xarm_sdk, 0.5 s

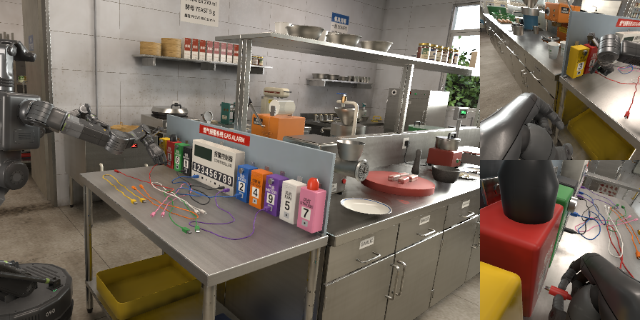R 587 -458 35, 34 -19 -92, -49 -87 0, 1, tips 19 35 106, 18 57 108, 6 45 63, -10 43 56, -22 42 51. L 575 -17 134, -47 -47 -74, -71 70 0, 13, tips 15 -27 124, 15 -66 125, 6 -44 74, -10 -41 66, -21 -39 59. Base. Camera -1034 -1684 526, 88 42 -21, 44 -90 6
right.set_servo_cartesian([587.1, -457.6, 34.8, 179.7, -22.7, -29.0])
right.set_gripper_position(9)
right.move_thumb(18.8, 34.7, 106.0)
right.move_index(18.5, 56.5, 107.7)
right.move_middle(6.5, 44.8, 62.5)
right.move_ring(-10.1, 43.4, 55.7)
right.move_little(-21.9, 41.9, 50.7)
left.set_servo_cartesian([574.9, -17.4, 134.5, 179.8, -42.0, -134.7])
left.set_gripper_position(115)
left.move_thumb(15.2, -26.9, 124.4)
left.move_index(15.3, -66.3, 125.5)
left.move_middle(6.5, -43.5, 73.8)
left.move_ring(-9.7, -40.7, 65.9)
left.move_little(-21.5, -39.0, 59.3)
base.move(0.0, 0.0, 0.0)

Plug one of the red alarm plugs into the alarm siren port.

right.set_servo_cartesian([591.3, -459.5, 33.7, 179.8, -23.2, -26.2])
right.set_gripper_position(0)
right.move_thumb(20.0, 43.8, 101.9)
right.move_index(20.2, 48.3, 103.1)
right.move_middle(6.5, 44.6, 62.3)
right.move_ring(-10.2, 43.7, 55.6)
right.move_little(-21.3, 41.1, 51.0)
left.set_servo_cartesian([575.1, -17.4, 134.3, 179.8, -42.0, -134.7])
left.set_gripper_position(118)
left.move_thumb(15.4, -26.7, 123.9)
left.move_index(15.3, -66.8, 125.2)
left.move_middle(6.4, -43.5, 73.9)
left.move_ring(-9.7, -40.7, 66.0)
left.move_little(-21.5, -39.0, 59.6)
base.move(-0.1, 0.0, 0.0)
